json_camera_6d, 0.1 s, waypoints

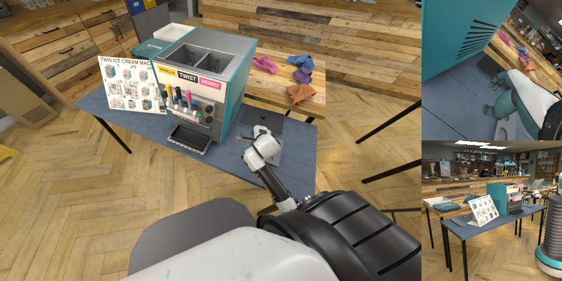R 215 -5 715, 1 38 93, 26 -90 36, 44, tips 15 17 124, 23 76 125, 6 76 125, -10 40 66, -21 39 60. Base. Head -20 52. Camera 1387, 2 -57 -82
{"arm": {"position": [0.215, -0.005, 0.715], "rotation": [-0.966, -0.235, 0.111, 0.260, -0.896, 0.360], "gripper": 0.044, "thumb": [0.015, 0.017, 0.124], "index": [0.023, 0.076, 0.125], "middle": [0.006, 0.076, 0.125], "ring": [-0.010, 0.040, 0.066], "little": [-0.021, 0.039, 0.060]}, "base": [0.000, 0.000, 0.000], "head": [-0.349, 0.902]}

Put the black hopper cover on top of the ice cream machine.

{"arm": {"position": [0.244, -0.053, 0.743], "rotation": [-0.968, -0.227, 0.110, 0.252, -0.876, 0.410], "gripper": 0.044, "thumb": [0.015, 0.017, 0.124], "index": [0.023, 0.076, 0.125], "middle": [0.006, 0.076, 0.125], "ring": [-0.010, 0.040, 0.066], "little": [-0.021, 0.039, 0.060]}, "base": [0.000, 0.000, 0.000], "head": [-0.360, 0.901]}
